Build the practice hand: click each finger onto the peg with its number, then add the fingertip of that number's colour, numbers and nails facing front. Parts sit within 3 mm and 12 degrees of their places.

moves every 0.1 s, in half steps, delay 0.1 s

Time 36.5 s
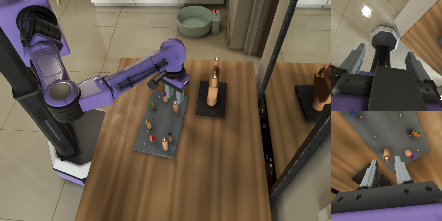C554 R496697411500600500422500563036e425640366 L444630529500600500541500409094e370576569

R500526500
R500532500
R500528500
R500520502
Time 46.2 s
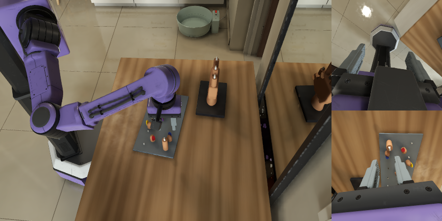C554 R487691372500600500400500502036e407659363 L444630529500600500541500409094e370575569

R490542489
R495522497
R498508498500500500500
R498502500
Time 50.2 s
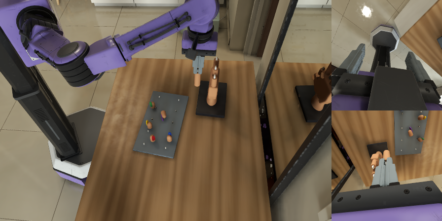C554 R519651410499600500401499514004e442613384 L444630529500600500541500409094e370576569

R576454593500504498500
R570476586500504498500
R553506567
R535524541502504500500
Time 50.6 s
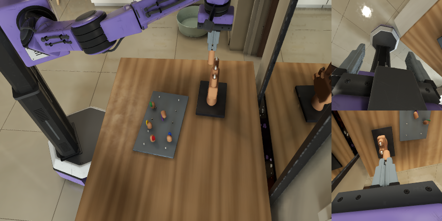C554 R529645423500600499401500516004e451608401 L444630529500600500541500409094e370576569

R517528520
R507518505502502500500
hold
hold
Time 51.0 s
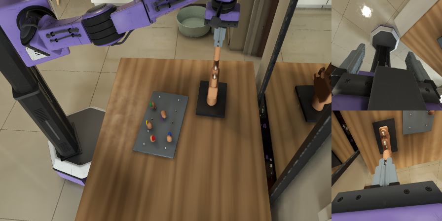C554 R532649426500600500402500517004e453609403 L444630529500600500541500409094e370576569

hold
R500526502
R500550500
R500568500
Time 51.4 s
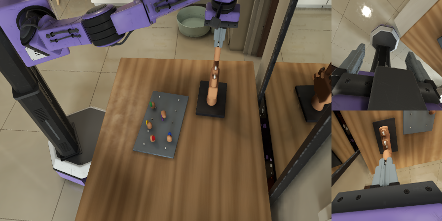C554 R532651427500600500402500517004e453610402 L444630529500600500541500409094e370576569

R500568498
R500558500
R498546500
R498536502
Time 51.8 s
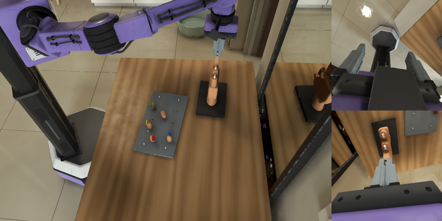C554 R532661427500600500402500517004e453614399 L444630529500600500541500409094e370576569

R498528500
R500524500
R500520500
R500518500
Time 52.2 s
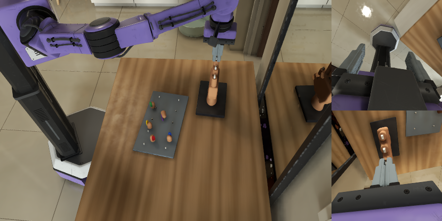C554 R532665427500600500402500517004e453616398 L444630529500600500541500409094e370576569

R500516500
hold
R500506500
hold
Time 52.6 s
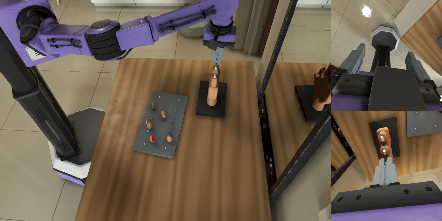C554 R532667427500600500402500518004e453617398 L444630529500600500541500409094e370576569

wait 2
R500508500
R500512500
R500518500
R500522500
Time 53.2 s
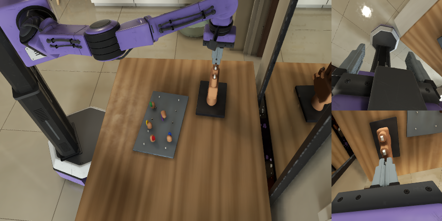C554 R532667427501600500402501518004e453617398 L443630529500600500541500409094e370576569

R500526500
R500530500
hold
hold
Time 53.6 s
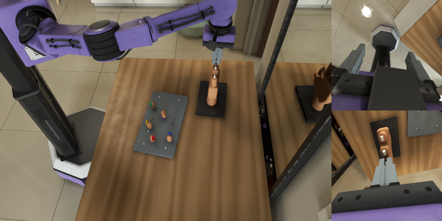C554 R532668427502600500402502518004e453617397 L443629529500600500541500409094e370576569

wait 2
R500522500
R500514500
R500504500
R500498500
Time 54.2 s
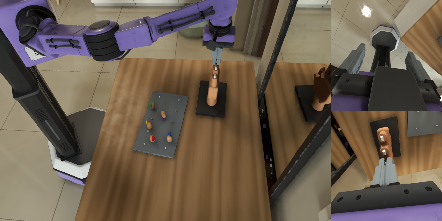C554 R532668427501600500402501517004e453617398 L443630529500600500541500409094e370576569

R500496500
hold
hold
hold
R498496500500500500526
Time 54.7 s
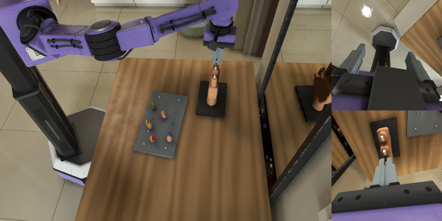C554 R532668427500600500402500517006e453617398 L444630529500600500541500409094e370576569

hold
hold
R500500500
R500488498500494500500
R495468495500482500500
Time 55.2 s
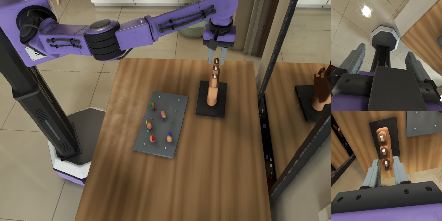C554 R532667427500600500402500517030e453617398 L444630529500600500541500409094e370576569

R478456479500468500506
R454460453500452500500
R432484426498442500500
R417514408500434500500
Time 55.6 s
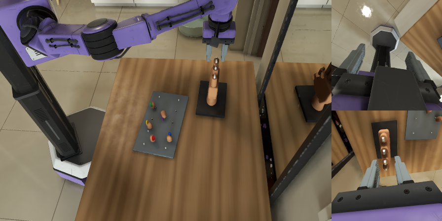C554 R527661421500600500400500496036e448615391 L444630529500600500541500409094e370576569

R412544403500432500500
R412562405500430502500
R413574409500430502500
R416580414500430502500
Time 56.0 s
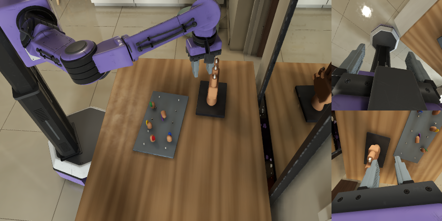C554 R514668406501600500408501461036e436623375 L444630529500600500541500409094e370576569

R418588416500430500500
R420592417500430500500
R422596419498430500500
R425600423498430502500
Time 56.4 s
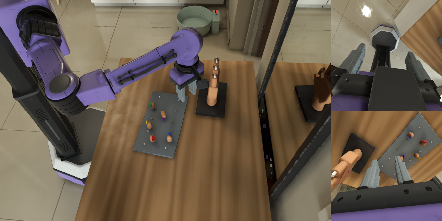C554 R503680394501600501426501433036e423642365 L444630529500600500541500409094e370576569

R432600428498432502500e416584481
R439598437498432502500e423560486
R453588449498436500500
R466574465498446500500
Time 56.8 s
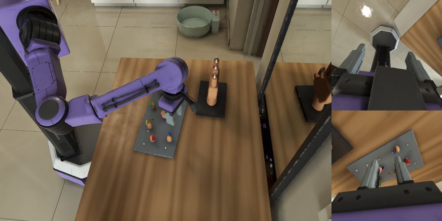C554 R492697383500600500459500409036e411654363 L444630529500600500541500409094e370575569

R480552479500460500500
R491530491500476500500
hold
hold
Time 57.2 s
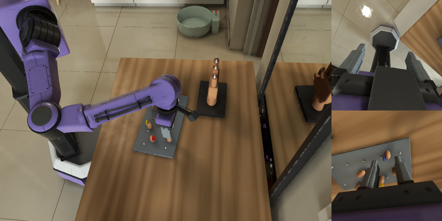C554 R490703380500600500475500403036e408656362 L444630529500600500541500409094e370575569

hold
hold
R500518500500502500500
R500534500
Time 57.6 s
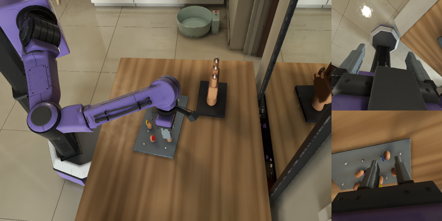C554 R490705380500600500476500403036e408656362 L444630529500600500541500409094e370575569

R500546500
R502546500
R500540500
R500534500
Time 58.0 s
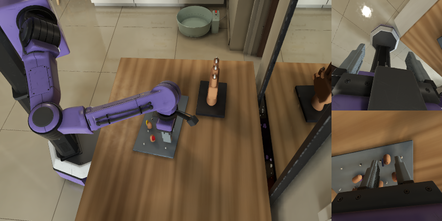C554 R490711380500600500475500403036e408658363 L444630529500600500541500409094e370575569

R500524500
R500518500
hold
hold
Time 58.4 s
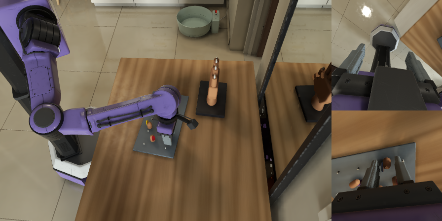C554 R490714380500600500475500403036e408659363 L444630529500600500541500409094e370575569

hold
hold
R498500500500500500464
hold
hold
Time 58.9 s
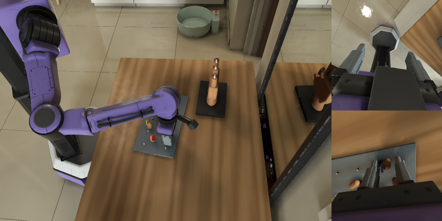C554 R490714380500600500475500403020e407659363 L444630529500600500541500409094e370575569

R500500500
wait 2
R500488500
R500474502
R507452509500490500500
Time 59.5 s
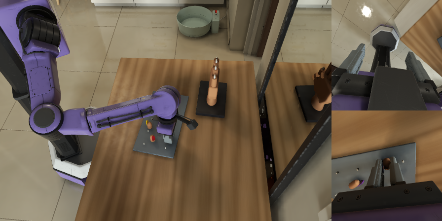C554 R490714380500600500475500403018e407659363 L444630529500600500541500409094e370575569

R515430520500478500500
R529412540500460500500
R542398558500446500500
R554394572500438500500
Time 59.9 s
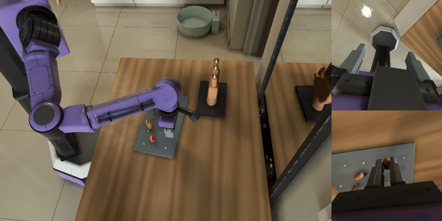C554 R493701384500600500491500400018e412653363 L444630529500600500541500409094e370575569

R559394582500434500500
R564396587500432500500
R565400589500432500500
R567402591500432500500
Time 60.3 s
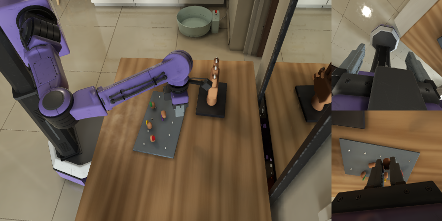C554 R501687395500600500522500403018e425639366 L444630529500600500541500409094e370575569

R567406593500434500500
R570408596500434500500
R570412598502434500500
R573416602502432498500
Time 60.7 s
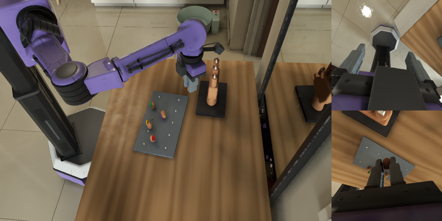C554 R512673410499600499555500417018e438623376 L444630529500600500541500409094e370575569

R575420604502432498500
R577428605500432498500
R579438605500432498500
R575460604502432498500
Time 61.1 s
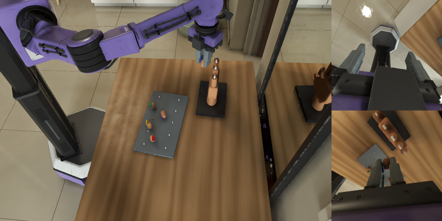C554 R525659427500600500584500446018e449612394 L444630529500600500541500409094e370575569

R567484593502434500500
R549510567502442500500
R531528542500452500500
R515528518500470498500
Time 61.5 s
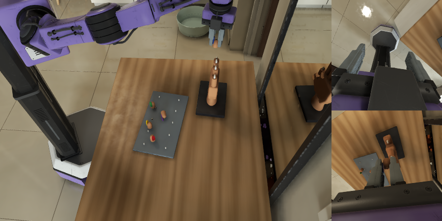C554 R534658440499600500597501476018e456611409 L444630529500600500541500409094e370575569

hold
hold
R500502498500498500500
hold
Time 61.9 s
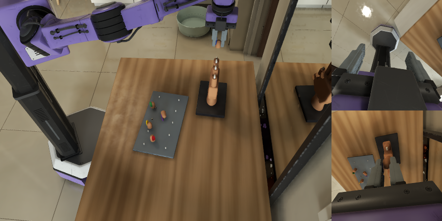C554 R534661441500600500598500482018e456612410 L444630529500600500541500409094e370575569

hold
R500500500
R500504500
R500522500
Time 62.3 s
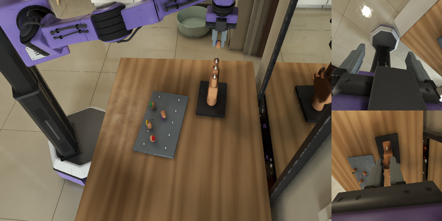C554 R534661441500600500598500483018e456612410 L444630529500600500541500409094e370575569

R500548502
R500574502
R500588502
R500584500
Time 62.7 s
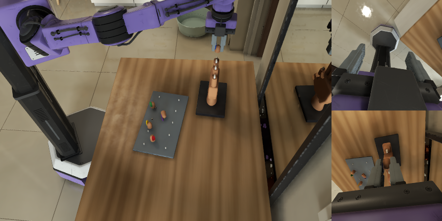C554 R534670441500600500598500483018e457615409 L444630529500600500541500409094e370575569

R500574500
R500556500
R498542500
R500530500
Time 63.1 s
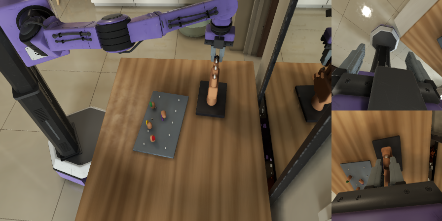C554 R534681441500600500598500483018e458619407 L444630529500600500541500409094e370575569

R500524500
R500520500
R500516500
R500512500500498500500
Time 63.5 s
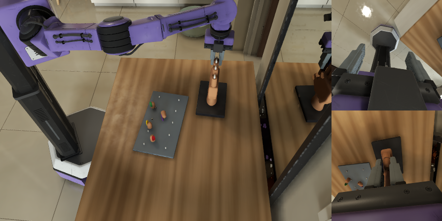C554 R534683441500600500598500483018e458621407 L444630529500600500541500409094e370575569

hold
hold
hold
R500512500
R500516500
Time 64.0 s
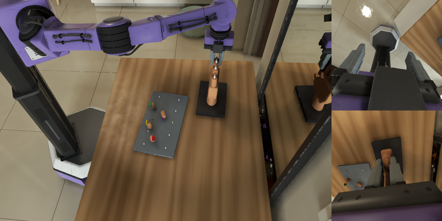C554 R534683441500600500599500483018e458621407 L444630529500600500541500409094e370575569

R500520500
R500522500
hold
R500516500
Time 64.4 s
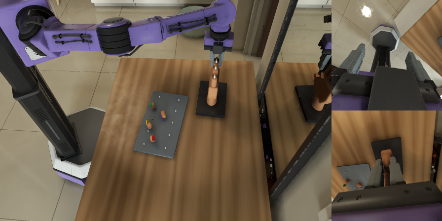C554 R534684441501600500599499483018e458621407 L443629529500600500541500409094e370575569

R500508500
R500500500
R500498500
hold
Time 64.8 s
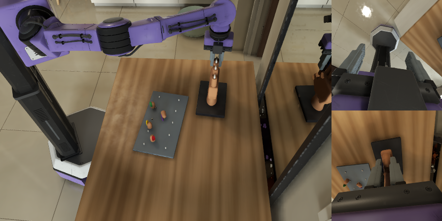C554 R534684441500600500599500483018e458621407 L444630529500600500541500409094e370575569

hold
hold
R500498500
hold
R500496500
hold
hold
R500496500500500500512
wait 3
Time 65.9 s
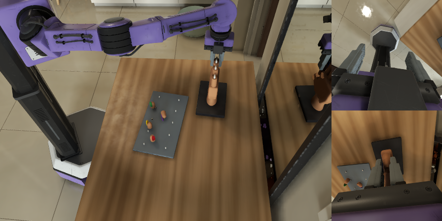C554 R534684441499600500599501483018e458621407 L444630529500600500541500409094e370575569

hold
hold
hold
hold
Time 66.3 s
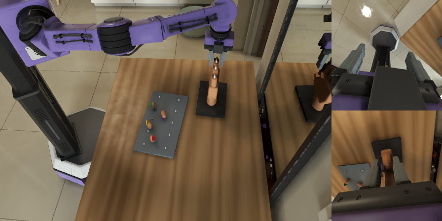C554 R534684441500600500599500483030e458621407 L444630529500600500541500409094e370575569

R500488500
R500466500
R500432500
R498402500
R489384494500502500500
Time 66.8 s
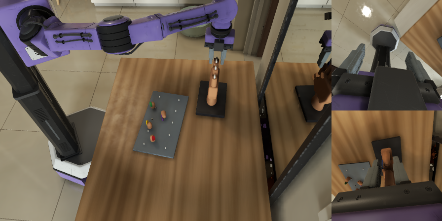C554 R535676441500600500599500483030e458618408 L444630529500600500541500409094e370575569

R471382480500504500500
R445406460500506500506
R420442440500510500500
R401480427500510500500
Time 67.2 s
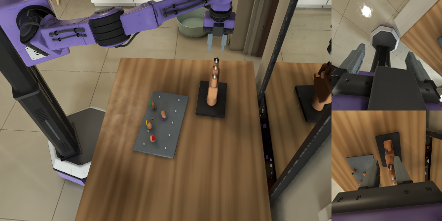C554 R530661438500600500598500482036e452611401 L444630529500600500541500409094e370575569

R392514420500512502500
R390536422500512502500
R391550424500512502500
R393560428500512502500
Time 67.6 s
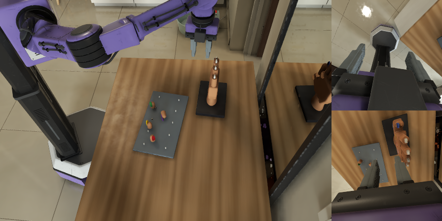C554 R514662425501600500597499475036e440616381 L444630529500600500541500409094e370575569

R396566429500512502500
R398572431500512502500
R400576433498512502500
R403582434498512502500e412648457
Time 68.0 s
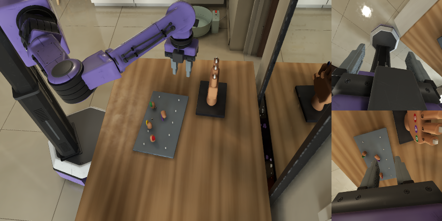C554 R497673412501600501595500468036e427635367 L444630529500600500541500409094e370575569

R405584436498512502500e402636469
R407588436498514502500e393616478
R411590435498514500500
R415592438498514500500
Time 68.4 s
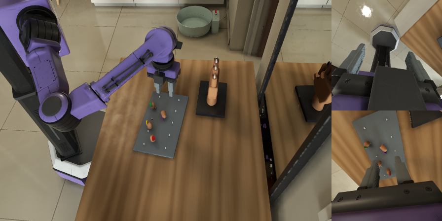C554 R483686403500600501593500462036e412655363 L444630529500600500541500409094e370575569

R424592445498514500500
R441584457498512502500
R459570470500510502500
R475550482
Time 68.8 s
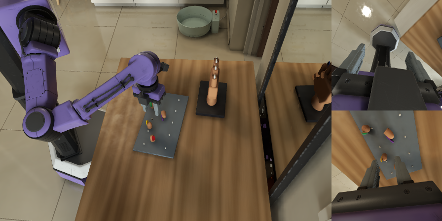C554 R474698396500600500590500457036e398664363 L444630529500600500541500409094e370575569

R487530492500504500500
hold
hold
hold
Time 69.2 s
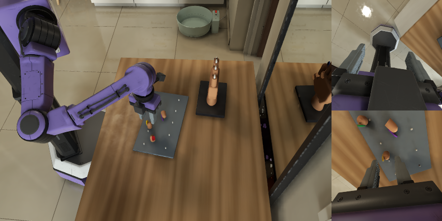C554 R472703394500600500589500455036e395666364 L444630529500600500541500409094e370575569

R500500500
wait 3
R500500500
hold
hold
R500518502
R500534502500502500500
R500546502
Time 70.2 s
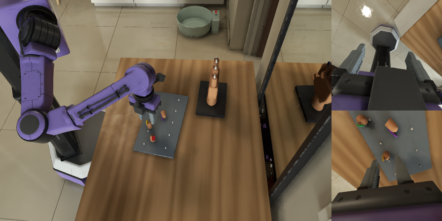C554 R472705394500600500589500455036e395667364 L444630529500600500541500409094e370575569

R498548502
R498542502
R498534500
R500524500
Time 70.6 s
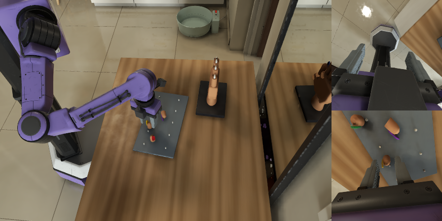C554 R471712394500600500589500454036e393669365 L444630529500600500541500409094e370575569

R500516500
R500510500
hold
hold
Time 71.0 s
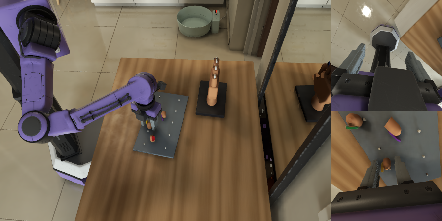C554 R471714394500600500589500454036e393670366 L444630529500600500541500409094e370575569

hold
R500500500500500500464
hold
hold
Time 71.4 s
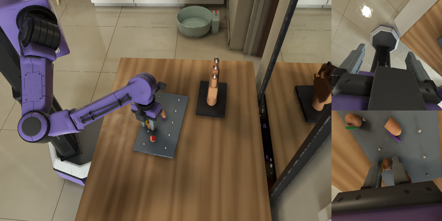C554 R472715394500600500589500454018e393670366 L444630529500600500541500409094e370575569

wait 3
R500488500
R500474502
R509450507500498500500e523484492
R521432515500496500500e541474489
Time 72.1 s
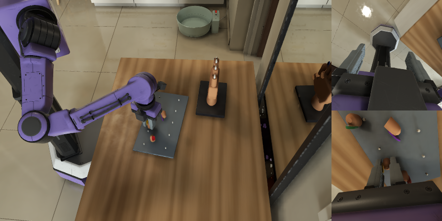C554 R472712394500600500589500454018e394669365 L444630529500600500541500409094e370575569

R541414526500492500500e567460487
R558406535500490500500e587444488
R574404545500488500500e604432494
R583404550500488500500e611422501
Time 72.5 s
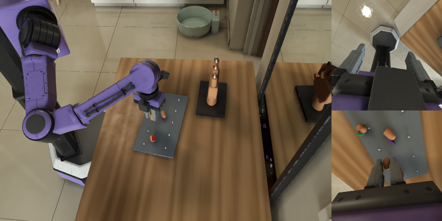C554 R478700398500600500591500458018e405662364 L444630529500600500541500409094e370576569

R585406553500488500500e610404507
R587408553500488500500e603382512
R590412555500488498500
R592416556500488498500
